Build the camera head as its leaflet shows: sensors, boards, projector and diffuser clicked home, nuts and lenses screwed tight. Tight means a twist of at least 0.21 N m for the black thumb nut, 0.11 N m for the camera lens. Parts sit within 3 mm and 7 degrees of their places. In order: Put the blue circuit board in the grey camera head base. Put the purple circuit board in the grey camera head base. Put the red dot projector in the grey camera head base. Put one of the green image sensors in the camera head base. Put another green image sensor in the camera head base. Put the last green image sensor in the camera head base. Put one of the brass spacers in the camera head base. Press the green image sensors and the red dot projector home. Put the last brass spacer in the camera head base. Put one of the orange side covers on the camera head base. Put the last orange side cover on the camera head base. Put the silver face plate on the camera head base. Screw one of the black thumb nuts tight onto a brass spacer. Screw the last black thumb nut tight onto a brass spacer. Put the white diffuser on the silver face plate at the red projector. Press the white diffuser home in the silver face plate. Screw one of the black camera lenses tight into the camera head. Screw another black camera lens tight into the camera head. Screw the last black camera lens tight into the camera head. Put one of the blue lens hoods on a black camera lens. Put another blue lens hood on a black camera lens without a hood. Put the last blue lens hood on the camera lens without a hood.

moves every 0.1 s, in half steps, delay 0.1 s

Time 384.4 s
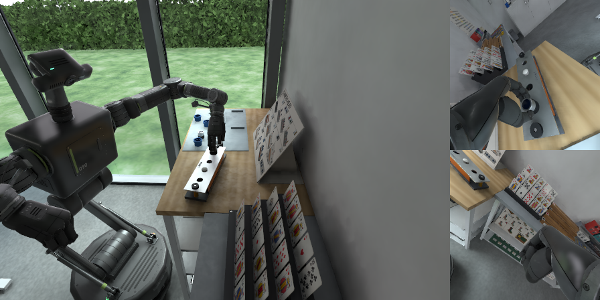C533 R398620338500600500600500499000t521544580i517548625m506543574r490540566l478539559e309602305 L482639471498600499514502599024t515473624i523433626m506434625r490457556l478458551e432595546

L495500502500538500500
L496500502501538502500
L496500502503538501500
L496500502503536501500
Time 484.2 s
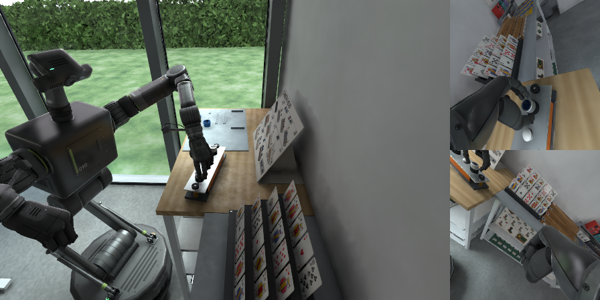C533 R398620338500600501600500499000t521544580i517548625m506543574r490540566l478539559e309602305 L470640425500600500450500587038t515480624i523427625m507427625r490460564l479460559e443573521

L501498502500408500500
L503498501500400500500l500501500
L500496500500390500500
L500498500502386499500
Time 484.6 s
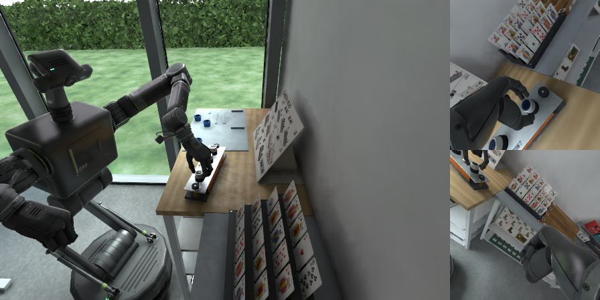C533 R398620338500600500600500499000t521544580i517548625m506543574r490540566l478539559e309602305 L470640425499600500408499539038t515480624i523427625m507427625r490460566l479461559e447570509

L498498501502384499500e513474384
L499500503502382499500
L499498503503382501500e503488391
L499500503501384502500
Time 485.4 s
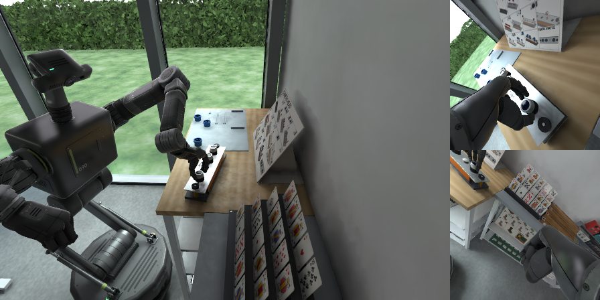C533 R398620338500600500600500499000t521544580i517548625m506543574r490540566l478539559e309602305 L470639424500600499465500407038t515480624i523427625m507427625r490460566l479461559e447568472

L499498503500452500500
L497500503500486500500
hold
hold
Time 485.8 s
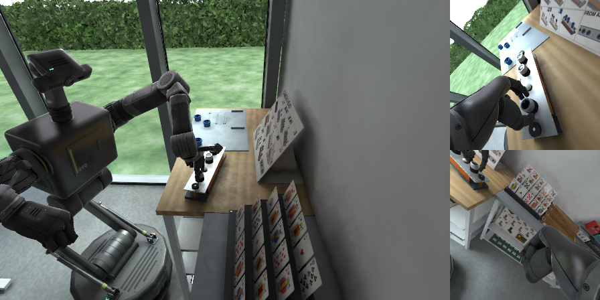C533 R398620338500600500600500499000t521544580i517548625m506543574r490540566l478539559e309602305 L470639425500600500496500400038t515480624i523427625m507427625r490460566l479461559e447569470

L498498501500506500500t500498500i500502500m500502500
L501498502500510500500t500492500i500507500m500508500
L499498503500514500500t500494500i500505500m500505500
L499498503500520500500t501491498i500504499m500503499r500500499
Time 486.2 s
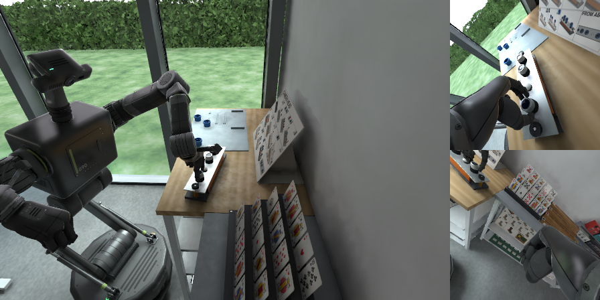C533 R398620338500600501600500499000t521544580i517548625m506543574r490540566l478539559e309602305 L470639424500600500491500400030t515476624i523431625m507431625r490460566l479461559e447568470

L498498501500532500500t502481495i499508498m499508497r500500497l500499498
L499498503500546500500t503469488i498514495m499514494l501500497
L499496503497570499500t502469487i498515495m499515494r500500497l501499497
L500496504497594499500t502468487i498518495m500517494r500500497l501499498
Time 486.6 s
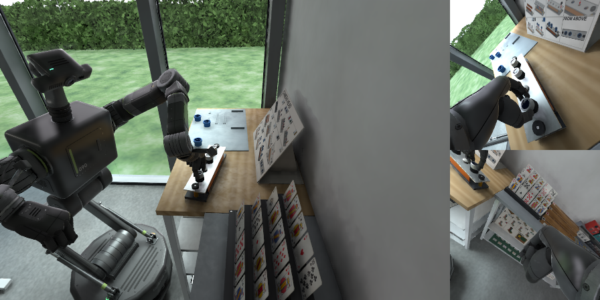C533 R398620338500600501600500499000t521544580i517548625m506543574r490540566l478539559e309602305 L469640424500600500466500406024t516472623i523433625m506433624r490460563l479461557e447567474

L502496504500608500500r500500497l500500498e495476566
L502496504500610500500m500516494r500500497l500500498
L501498502500608500500i498516495r500500497l500500498
L501498502499610498500t502468487i498515495m499514494l500499498e496502597
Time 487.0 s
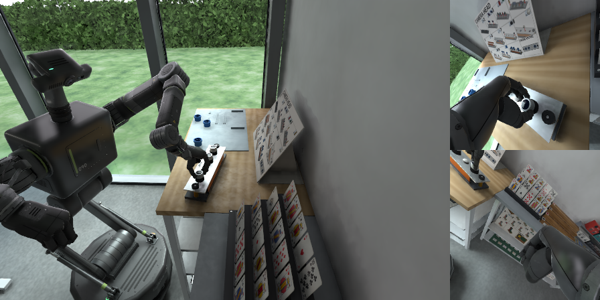C533 R397620338500600501600500499000t521544580i517548625m506543574r490540566l478539559e309602305 L469640424499600500412500452024t516472624i523434625m506434625r490460560l479460554e447564489

L501498502499610498500t502470488i499514495r500499498l500499498
L501498502498610501500m500513495
L501498502498608501500t502471489i499513496r499499498l500499499e488534604
L503498501498608501500i498513496r499499499l500499499
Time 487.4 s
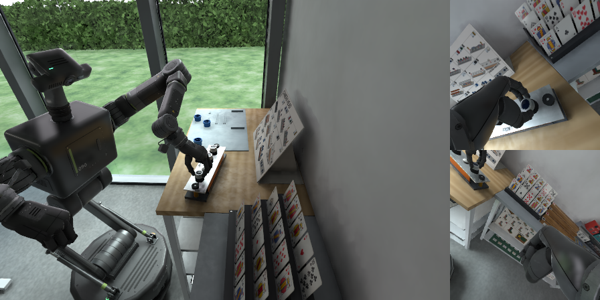C533 R398620338500600501600500499000t521544580i517548625m506543574r490540566l478539559e309602305 L469640425499600501404499527024t515472624i524434625m505434625r490459557l479459552e446568510

L503498501497598499500
L503498501497588499500t502472489r500498499e490530551
L503498501498582501500
L502498499498578501500e505546526
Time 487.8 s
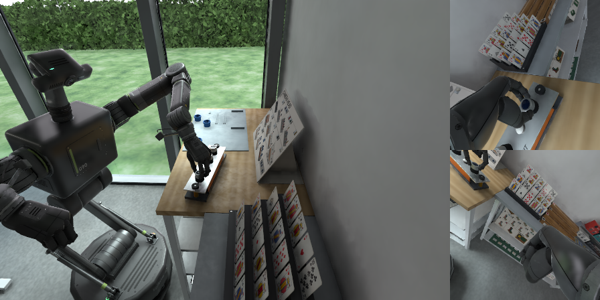C533 R398620338500600500600500499000t521544580i517548625m506543574r490540566l478539559e309602305 L469640425500600501441500581024t515473624i524434625m506434625r490457556l478458551e444574521

L502498499498578501500e519574518
L502498499498582501500e526598504
L502498499499590503500e532606483
L502498499499598503500
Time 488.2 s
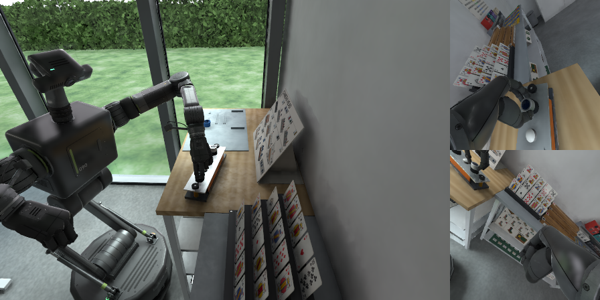C533 R398620338500600500600500499000t521544580i517548625m506543574r490540566l478539559e309602305 L469639425501600501493499600024t516473624i524434625m506434625r490457556l478458551e448591522

L502498499499606503500
L500498500501610502500
L499498498501612502500e531516404
L499498498501610502500e524502399
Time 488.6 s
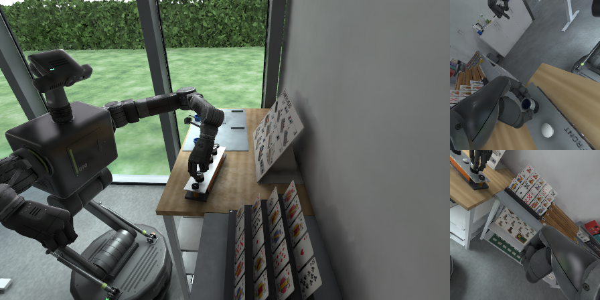C533 R398620338500600500600500499000t521544580i517548625m506543574r490540566l478539559e309602305 L470640425501600500561499579024t516472624i524434625m506434625r490457556l478458551e454599508

L500498500501612502500t500472490m500512495e519492392
L498498501501612502500
L497498499501612502500e507482394
L497498499503594501500e497462416
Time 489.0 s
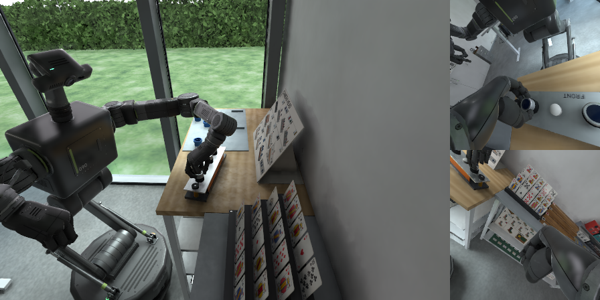C533 R398620338500600500600500499000t521544580i517548625m506543574r490540566l478539559e309602305 L470640425501600499599500515024t515472624i524433625m506434625r490457556l478458551e457597488

L498498501503556501500
hold
hold
hold
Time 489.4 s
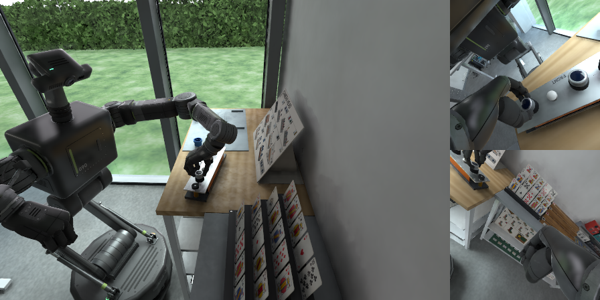C533 R398620338500600501600500499000t521544580i517548625m506543574r490540566l478539559e309602305 L470640425500600500598500481024t515472624i524433625m506433625r490457556l478458551e456593482

hold
hold
L498498501500496500500t500483495i498509498m500508497
L498498501500486500500t500497500i500501500m500501500
L498498501500450500500t500501500i500499500m500499500
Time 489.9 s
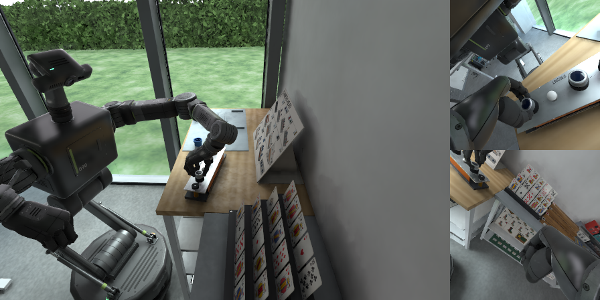C533 R398620338500600501600500499000t521544580i517548625m506543574r490540566l478539559e309602305 L470639425500600500599500483025t515472624i524433625m506433625r490457556l478458551e456593482

L498500501500412500500t500501500i500499500m500499500e497498576
L499500503500388500500t500501500i500498500m500498500
L498498505498384501500t500502500i500498500m500497500
L497496503497384499500t501506500i500494500m500495500r500502502l500501502e478492611
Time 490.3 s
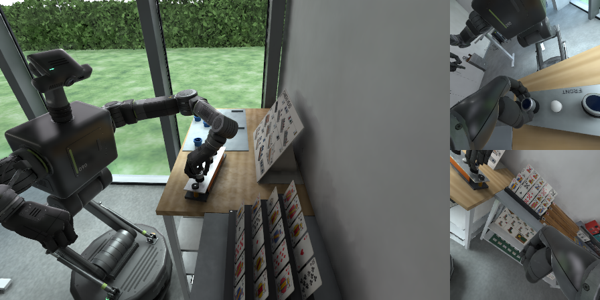C533 R398620338500600501600500499000t521544580i517548625m506543574r490540566l478539559e309602305 L470640424500600501591499542030t514475624i525431625m506431625r490457556l478458551e455594500

L499496503497384499500t501506500i499496500r500503504l501502503
L499496503497386499500t500503500i499498500r500502506l501502505e465470593
L499498503498390501500l500501503
L499496503498400501500t500499500e466446555
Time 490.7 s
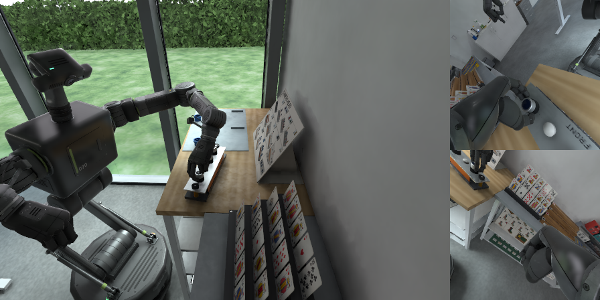C533 R398620338500600501600500499000t521544580i517548625m506543574r490540566l478539559e309602305 L470640424500600501534499594039t515481624i524426625m506427625r490460561l479460555e449588518

L498496501497410499500r500500502l500500502
L498496501499418498500r500500502
L498496501499422498500r500500502
L498498501500424500500r500500502l501500502
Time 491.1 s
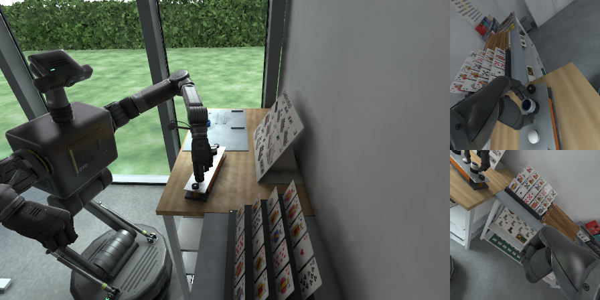C533 R398620338500600501600500499000t521544580i517548625m506543574r490540566l478539559e309603305 L470640424500600501474499597038t515480624i524426625m506427625r490460564l478461557e444577522

L496498502498424501500r500500502e494466483
L499498503500416500500e509492476
L501498502500408500500
L500498500500398500500
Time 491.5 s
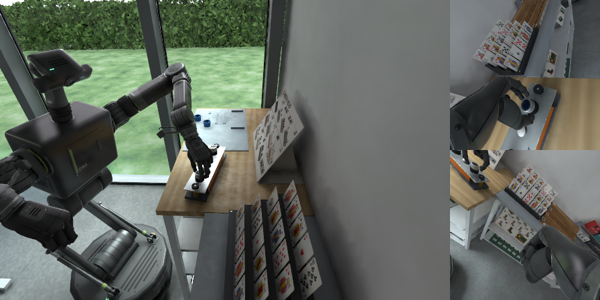C533 R398620338500600500600500499000t521544580i517548625m506543574r490540566l478539559e309602305 L469640425500600501427499568038t515480624i524426625m506427625r490460566l479461559e445573517

L500498500500392500500
L500498500500386500500e515466392
L500498500502384499500
L501498502502382499500
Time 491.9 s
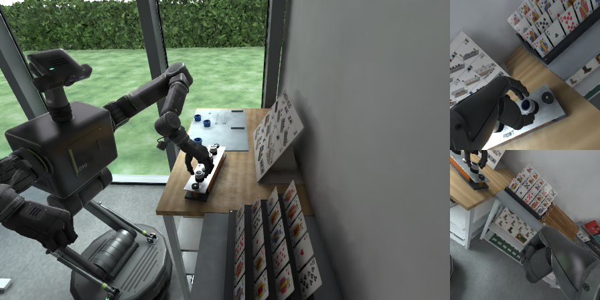C533 R398620338500600500600500499000t521544580i517548625m506543574r490540566l478539559e309602305 L470640424499600499400499501038t515480624i524426625m506427625r490460566l479461559e448567498

L499498503502382499500e506494392
L497500503501382502500
L497498503501382502500e493496408
L496500502501384502500e491500418
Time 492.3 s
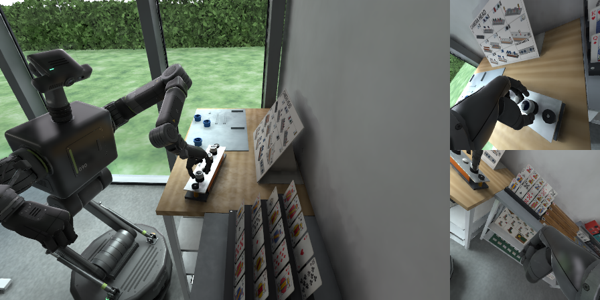C533 R398620338500600500600500499000t521544580i517548625m506543574r490540566l478539559e309602305 L470639424500600499431500428038t515480624i524426625m506427625r490460566l479461559e448567479

L498498501501384502500
L496498502501408502500
L499498503501452502500
hold
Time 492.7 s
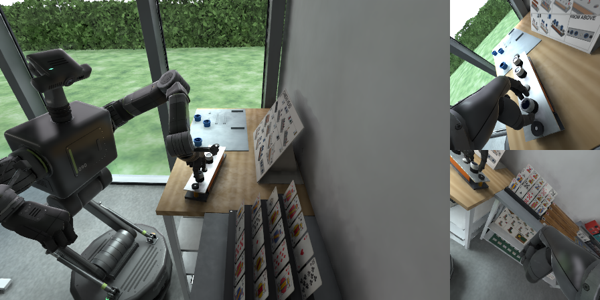C533 R398620338500600501600500499000t521544580i517548625m506543574r490540566l478539559e309602305 L470640424500600500493500400038t515480624i524426625m506427625r490460566l479461559e448570470

hold
hold
L499498503500504500500t500497500i500503500m500502500e497494497
L499500503500508500500t500492500i500508500m500508500e496492495
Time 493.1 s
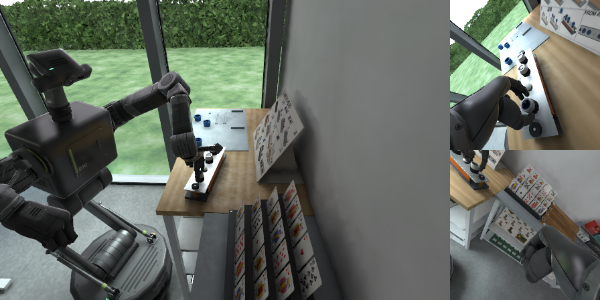C533 R398620338500600500600500499000t521544580i517548625m506543574r490540566l478539559e309602305 L470639424500600500495500400038t515480624i524427625m506427625r490460566l479461559e448570470

L499498503499514498500t500497500i500503500m500503500
L498498501499520498500t501490498i499505499m500504499r500500499l500500499
L499496503500532500500t502477493i499510497m500510496r500500497l500500498
L499498503500546500500t503466487i498517495m500516494l500500497
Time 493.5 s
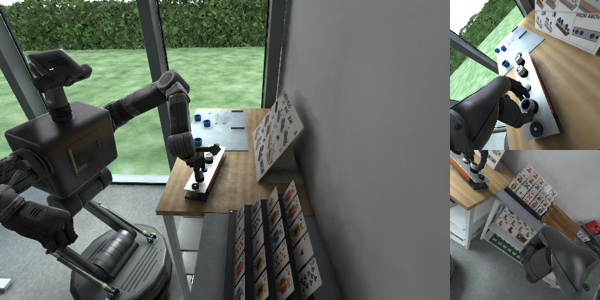C533 R398620338500600501600500499000t521544580i517548625m506543574r490540566l478539559e309602305 L470640424500600500484500401027t516473624i523432625m506431625r490460565l479461559e447568471

L499498503500572500500t503467487i498517495m500516494r500500497
L500498504500594500500t503467486i498518494m500517493r500500497l501499498e496478550
L500498504500608500500r500500497l501499498
L502498504500610500500t503466486r500500497l501499498e495482577
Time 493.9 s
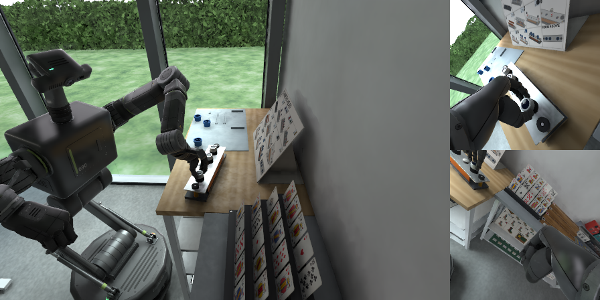C533 R398620338500600501600500499000t521544580i517548625m506543574r490540566l478539559e309602305 L469640424500600500436500423024t516472624i524434625m507433624r490460561l479460555e447564480

L501498502498610501500i497516495m499516494r500499497l500500498
L501498502498608501500t503467486i497515495m499515494l500500498
L501498502499608498500t503469487i497514495r500499498l500500498e494514604
L501498502499608498500t502470488i497514496m499514495r500499498l500499498
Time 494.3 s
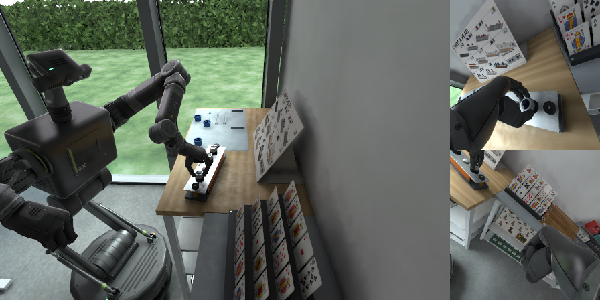C533 R398620338500600501600500499000t521544580i517548625m506543574r490540566l478539559e309602305 L469640424499600500401499489024t516472624i524434625m506433625r490459558l479460553e447565499

L503498501498608501500e487530602
L503498501498608501500t502471489i498514496r499499499
L503498503497600499500m500513495r499499499
L503498501497590499500
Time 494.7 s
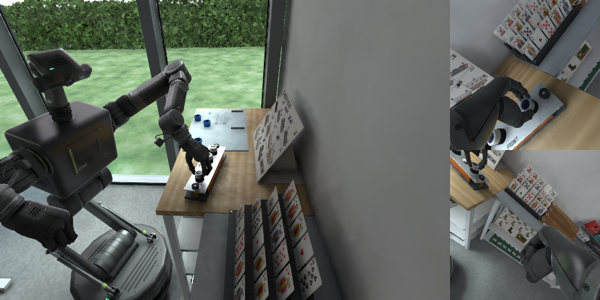C533 R398620338500600501600500499000t521544580i517548625m506543574r490540566l478539559e309602305 L469640425500600501419499559024t516472624i524434625m505433625r490458556l478459551e444572517

L503498501498582501500t501472490i498513496m500512495e495530537
L503498501498578501500t501473490e504540523
L504498498498578501500e516570517
L504498498498582501500i498512496e525590502
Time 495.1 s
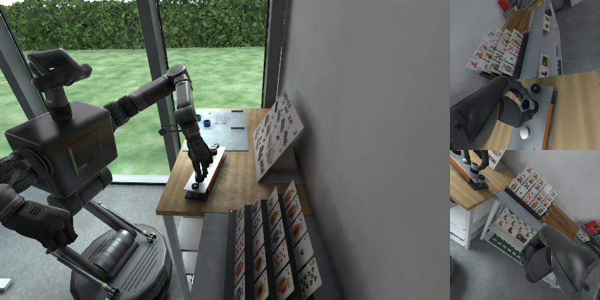C533 R397620338500600500600500499000t521544580i517548625m506543574r490540566l478539559e309603305 L469640425501600501465499594024t516472624i524434625m505433625r490457556l478459551e445581523

L503498501499588503500
L503498501499594503500
L502500499499602503500
L502498499499608503500t500472489i498514496
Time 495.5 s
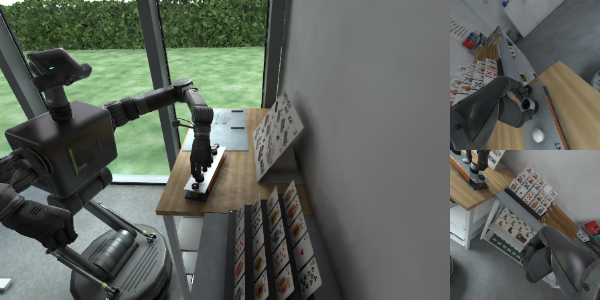C533 R397620338500600500600500499000t521544580i517548625m506543574r490540566l478539559e309602305 L469640425501600501525499597024t517472624i524434625m505434625r490457556l478459551e451593517

L502498499499610503500e533520408
L501498497501610502500
L499498498501610502500
L499498498501612502500e514498390
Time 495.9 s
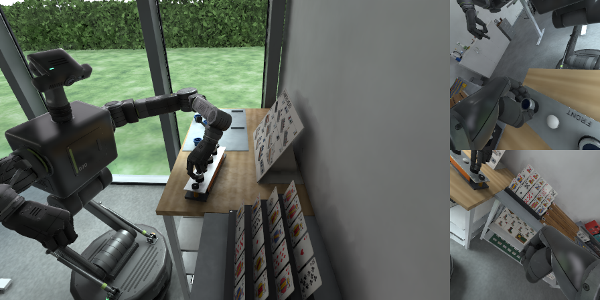C533 R398620338500600500600500499000t521544580i517548625m506543574r490540566l478539559e309602305 L470640425501600500585499553024t517472624i524433625m505433625r490457556l478459551e456597499

L499498498501612502500
L497498499503598501500e500474408
L497498499503560501500t499472489i498515495m500513495
hold
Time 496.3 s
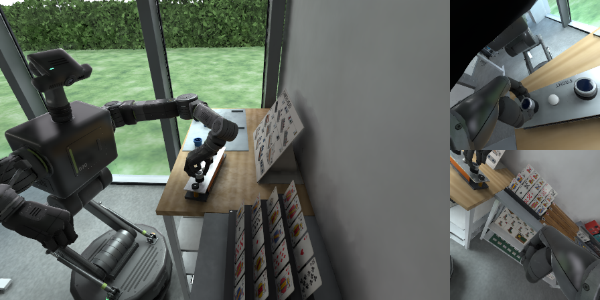C533 R398620338500600500600500499000t521544580i517548625m506543574r490540566l478539559e309602305 L470640425500600500599500486024t517472624i524433625m505433625r490457556l478459551e456593482

hold
hold
L497498499500496500500t499474491i498513496m500512496
L497498499500486500500t499488497i499506499m500506499
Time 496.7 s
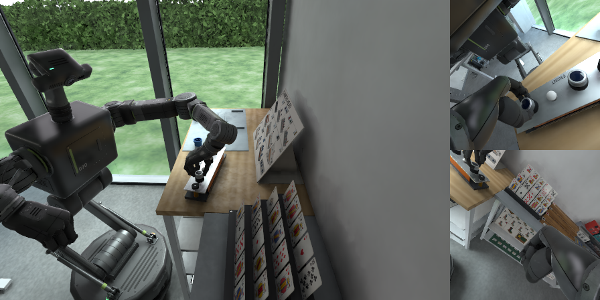C533 R398620338500600500600500499000t521544580i517548625m506543574r490540566l478539559e309602305 L470640425500600500598500481023t516472624i524434625m505433625r490457556l478459551e456593482

L497498499498452501500t500501500i500499500m499500500
L497500499498416501500m500499500e499500571
L498500501498394501500t500501500i500498500m500498500
L499498503500388500500t500501500i500498500m500497500e488496604
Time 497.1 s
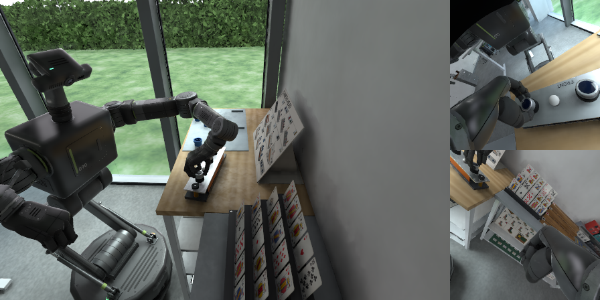C533 R398620338500600501600500499000t521544580i517548625m506543574r490540566l478539559e309602305 L470640424501600500598499520028t516474624i525431625m505432625r490457556l478459551e456594494

L497496503499388503500t501503500i500497500m500496500
L497496503498388501500t500506500i499496500m501496500r500500503l500500503e472482603
L497496503498386501500t500506500r500501504l500501503
L499496503498390501500t499503500r500502507l501502506
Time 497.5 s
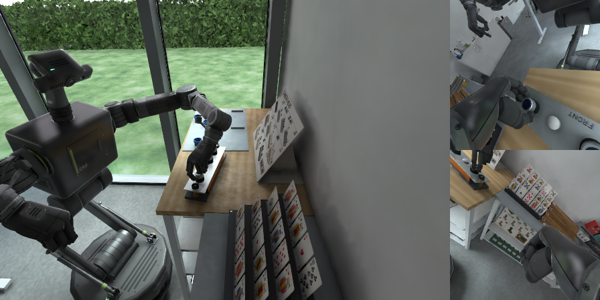C533 R398620338500600501600500499000t521544580i517548625m506543574r490540566l478539559e309602305 L470640424501600501557499582037t516479624i524427625m506427625r490458558l478459553e452590513

L499498503498398501500t499500500r500501504e466458561
L498498501498406501500r500499503l500500503e469442543
L498498501497412499500t500499500r500500502l500500502
L498496501497418499500r500501503e475434507
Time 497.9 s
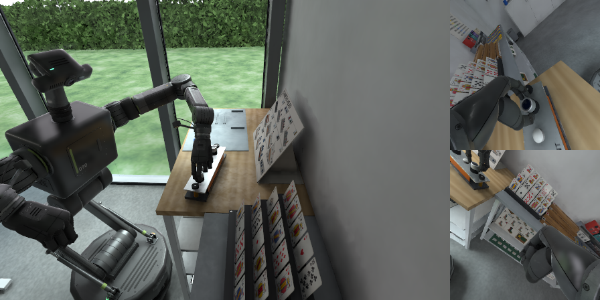C533 R398620338500600501600500499000t521544580i517548625m506543574r490540566l478539559e309602305 L470640424500600501491499600039t515480624i524427625m506427625r490458563l478460558e446581522

L497498503498422501500
L498498501500422500500l501500501e497476488
L498498501500420500500e514516483
L501498502500420500500e523530474
